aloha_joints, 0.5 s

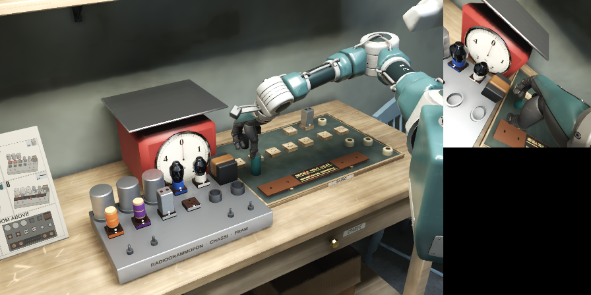R joints 108 73 -114 120 53 -83 95, 498 -335 152, 0 0 -100, 72 -69 0, 47, tips 15 16 124, 23 78 125, 7 78 125, -10 40 66, -21 39 59. Torso joints 728. Base. Camera 233 736 779, 26 -83 -49, -96 -28 -3
[1.879, 1.266, -1.991, 2.095, 0.928, -1.447, 1.665, 0.49, 0.015, 0.016, 0.124, 0.023, 0.078, 0.125, 0.007, 0.078, 0.125, -0.010, 0.040, 0.066, -0.021, 0.039, 0.059, 0.728, 0.000, 0.000, 0.000]

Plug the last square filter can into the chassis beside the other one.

[1.899, 1.684, -1.958, 2.155, 0.876, -1.349, 1.321, 0.49, 0.015, 0.016, 0.124, 0.023, 0.078, 0.125, 0.006, 0.077, 0.125, -0.010, 0.040, 0.065, -0.021, 0.040, 0.058, 0.728, 0.000, 0.000, 0.000]
